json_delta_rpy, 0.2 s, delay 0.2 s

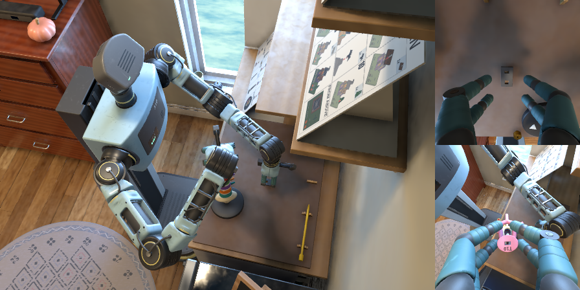R 366 -73 1173, -23 54 -81, 92 38 0, 10, tips 18 -15 129, 19 11 128, -19 23 131, -19 -23 131. L 520 32 842, 0 0 -100, 1 -100 0, 50, tips 19 33 131, 19 -33 131, -19 -32 131, -19 33 131. Base. Camera 589 -631 2257, -19 47 -87, 97 24 -8

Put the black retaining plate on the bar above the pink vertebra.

{"right": {"position": {"x": 0.4, "y": -0.4, "z": -4.3}, "grip": 0.08}}
